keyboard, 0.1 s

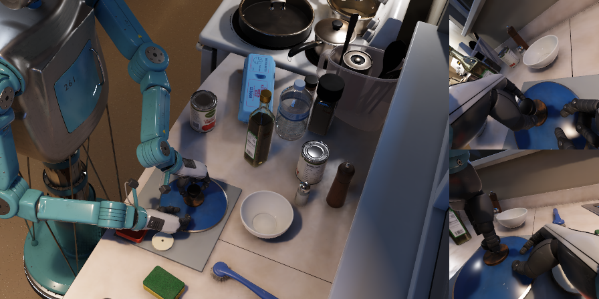R -34 1410 918, 42 62 66, 85 0 -53, 9, tips 18 29 124, 16 64 124, 7 44 73. L -3 1369 973, 0 100 0, -92 0 -38, 24, tips 17 -21 124, 14 -78 126, 6 -43 72. Camera 1448, 5 77 63, 100 -6 0

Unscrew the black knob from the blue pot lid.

R> z5 L> x2 thumb -8 -3 0 index 8 3 0
